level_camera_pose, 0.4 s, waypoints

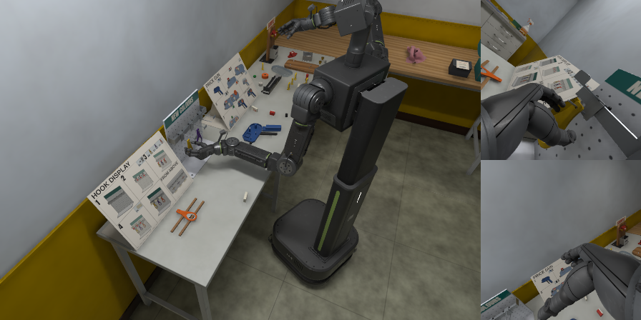R 198 601 1429, -79 54 -29, -30 8 95, 81, tips 13 -10 103, 18 89 104, 3 90 105, -11 90 102, -24 88 86. L -239 994 1100, -91 0 42, 42 2 91, 42, tips 12 -12 105, 20 -66 105, 5 -67 106, -9 -34 54, -18 -33 49. Base. Camera 1154, 0 70 71, 100 0 0
R550650607421554471470508595081t500500500i500500500m500500500r500500500l500500500 L440749525409500542542502591042t500500500i500500500m500500500r500500500l500500500 B500500500

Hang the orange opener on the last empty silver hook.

L454748518409500542542502591041r500500502l500500501
